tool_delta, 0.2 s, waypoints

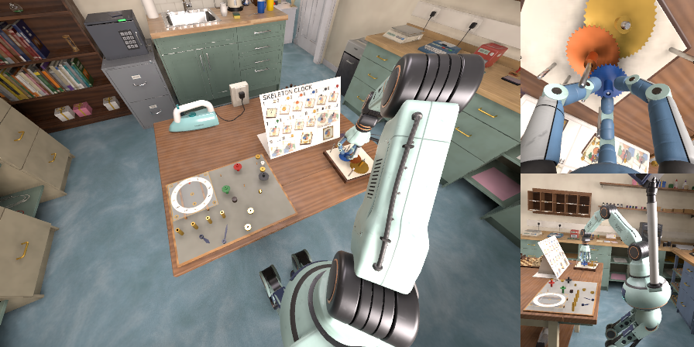R 406 609 541, 0 100 -1, -85 0 -52, 20, tips 0 -18 147, 16 9 146, -15 9 146. Base. Head -24 55. Camera 679, 0 82 57, 100 0 0

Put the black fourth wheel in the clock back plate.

R500500497500500500506t500495500i503502500m496502501 B500500500 E501500
